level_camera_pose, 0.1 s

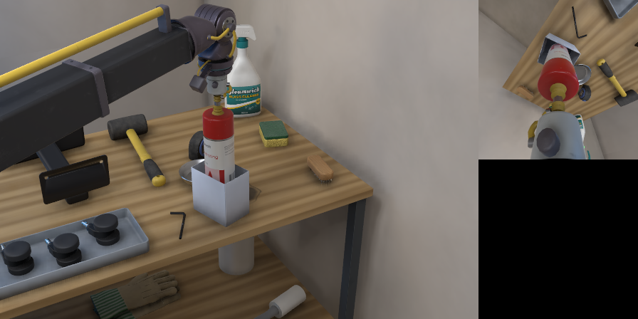R -51 556 1143, 0 100 0, -99 0 11, 0. Camera 794, -1 50 87, 100 1 0
R487639536500600500401500511000

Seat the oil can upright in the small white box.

R487649536500600500401500511000
